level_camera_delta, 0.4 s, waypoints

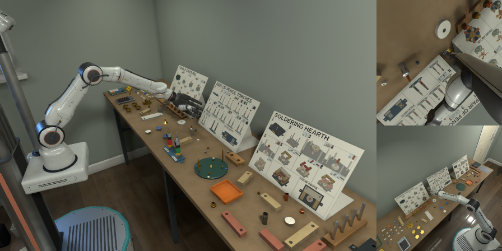R 26 721 1473, 86 32 -40, 16 57 80, 136, tips 21 -53 149, 38 204 138, 6 213 149, -24 190 149, -54 175 121. Base. Camera 827, -3 48 88, 100 7 0

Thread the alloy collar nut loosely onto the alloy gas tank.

R481501494499500500500t499500500i503501499m500499501r500500500l500500500 B500500500
